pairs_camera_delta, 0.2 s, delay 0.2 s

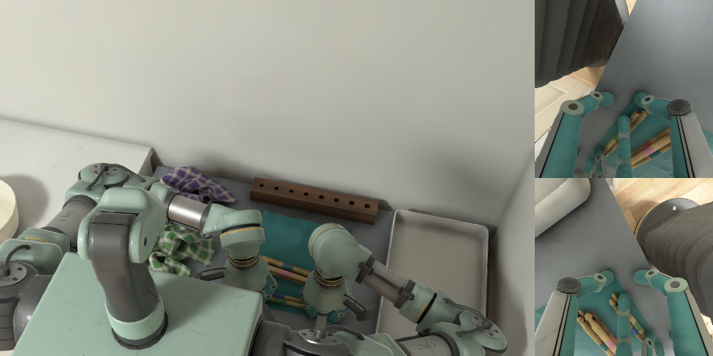R 114 292 1315, -2 70 72, -96 18 -20, 36, tips 0 -26 146, 23 13 146, -22 13 146. L -40 259 1341, 3 69 72, -71 -49 51, 36, tips 0 26 146, 22 -13 147, -23 -13 147. Camera 1205, 0 -65 -76

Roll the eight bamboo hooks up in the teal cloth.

R: position x=+0 y=+3 z=+2 rotation rx=-0.1 ry=+0.0 rz=+0.0 grip=+2 thumb thumb_x=+0 thumb_y=-1 thumb_z=+1 index index_x=+0 index_y=+0 index_z=+0 middle middle_x=-2 middle_y=+0 middle_z=+1 | L: position x=+0 y=+3 z=+2 rotation rx=-0.1 ry=+0.0 rz=+0.0 grip=+1 thumb thumb_x=+0 thumb_y=+1 thumb_z=+1 index index_x=+0 index_y=+0 index_z=+0 middle middle_x=+0 middle_y=+0 middle_z=+0
